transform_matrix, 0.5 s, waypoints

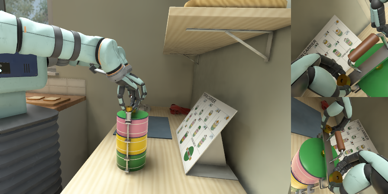R 496 126 1118, 0 0 -100, 45 89 0, 19, tips 13 25 104, 20 56 104, 6 58 104. L 456 266 1118, -1 0 -100, -93 -38 1, 19, tips 13 -24 104, 20 -56 105, 5 -56 105. Base. Camera 768 -348 1259, -39 90 -19, 91 41 4
right matrix: -0.891 0.454 -0.005 0.496 0.454 0.891 -0.002 0.126 0.003 -0.004 -1.000 1.118; gripper: 0.019; thumb: 0.013 0.025 0.104; index: 0.020 0.056 0.104; middle: 0.006 0.058 0.104
left matrix: 0.379 -0.925 -0.008 0.456 -0.925 -0.379 -0.002 0.266 -0.001 0.008 -1.000 1.118; gripper: 0.019; thumb: 0.013 -0.024 0.104; index: 0.020 -0.056 0.105; middle: 0.005 -0.056 0.105
base: 0.000 0.000 0.000

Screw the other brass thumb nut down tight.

right matrix: -0.063 0.998 0.000 0.497 0.998 0.063 0.000 0.127 0.000 0.000 -1.000 1.119; gripper: 0.003; thumb: 0.014 0.042 0.098; index: 0.019 0.048 0.102; middle: 0.005 0.048 0.101
left matrix: -0.606 -0.795 -0.001 0.455 -0.795 0.606 0.001 0.268 0.000 0.001 -1.000 1.118; gripper: 0.004; thumb: 0.014 -0.040 0.100; index: 0.019 -0.047 0.103; middle: 0.005 -0.049 0.102
